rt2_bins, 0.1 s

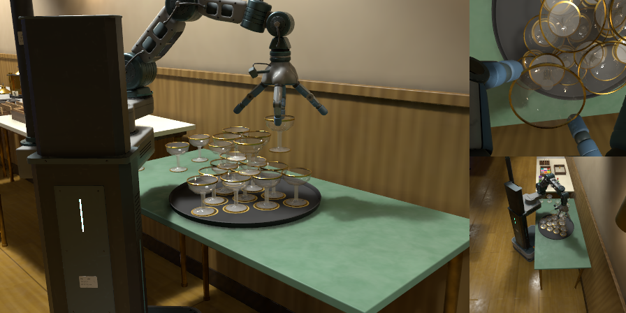R 110 -487 966, 0 0 -100, 99 -13 0, 83, tips 0 -52 157, 126 0 136, 0 50 158, -126 0 136. Base. Camera -1318 -443 1227, 96 6 -26, 6 -100 -2

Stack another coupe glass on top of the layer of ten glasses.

0 128 128 118 128 128 128 148 128 128 128 128 128 128 128 128 128 128 128 128 128 128 128
